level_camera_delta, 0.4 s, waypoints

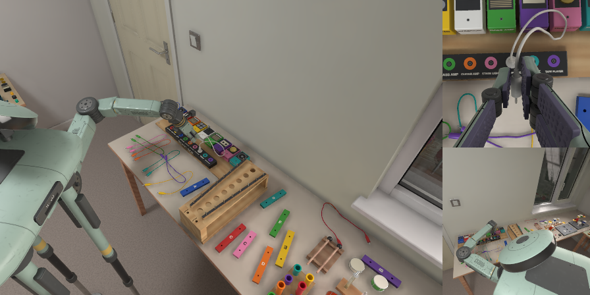R -144 941 1043, 35 89 29, 64 0 -77, 11. Base. Camera 1108, -1 70 72, 100 1 0

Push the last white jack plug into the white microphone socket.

R542501627519499478496 B500500500
